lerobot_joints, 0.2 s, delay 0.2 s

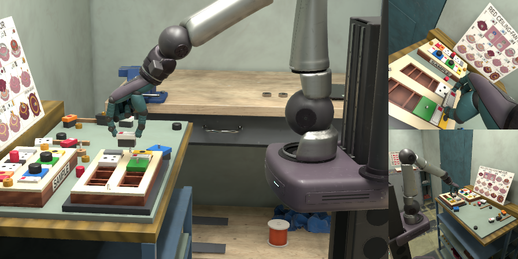R joints 25 4 29 117 -27 27 37, 498 7 126, 0 0 -100, 97 -22 0, 24, tips 15 20 124, 15 74 125, 7 45 63, -10 42 56, -22 41 51. Torso joints 623. Base. Camera 509 1387 547, -12 -95 -29, -99 12 0
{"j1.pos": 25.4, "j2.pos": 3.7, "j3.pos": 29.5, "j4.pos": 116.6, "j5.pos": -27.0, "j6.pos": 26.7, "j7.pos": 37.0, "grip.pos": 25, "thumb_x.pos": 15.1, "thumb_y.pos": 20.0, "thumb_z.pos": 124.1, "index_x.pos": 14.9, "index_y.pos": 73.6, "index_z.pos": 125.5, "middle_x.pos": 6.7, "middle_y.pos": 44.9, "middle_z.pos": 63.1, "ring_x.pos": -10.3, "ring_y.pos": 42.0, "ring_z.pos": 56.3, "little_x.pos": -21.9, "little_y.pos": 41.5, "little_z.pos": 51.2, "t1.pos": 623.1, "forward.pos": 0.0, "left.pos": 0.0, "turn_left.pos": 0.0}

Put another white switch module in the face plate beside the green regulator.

{"j1.pos": 14.0, "j2.pos": 5.7, "j3.pos": 32.6, "j4.pos": 118.0, "j5.pos": -43.2, "j6.pos": 30.9, "j7.pos": 62.4, "grip.pos": 10, "thumb_x.pos": 16.2, "thumb_y.pos": 37.2, "thumb_z.pos": 120.3, "index_x.pos": 17.0, "index_y.pos": 56.1, "index_z.pos": 121.9, "middle_x.pos": 6.7, "middle_y.pos": 45.0, "middle_z.pos": 63.1, "ring_x.pos": -10.5, "ring_y.pos": 42.2, "ring_z.pos": 56.2, "little_x.pos": -21.4, "little_y.pos": 41.5, "little_z.pos": 51.7, "t1.pos": 623.1, "forward.pos": -0.1, "left.pos": -0.1, "turn_left.pos": 0.0}
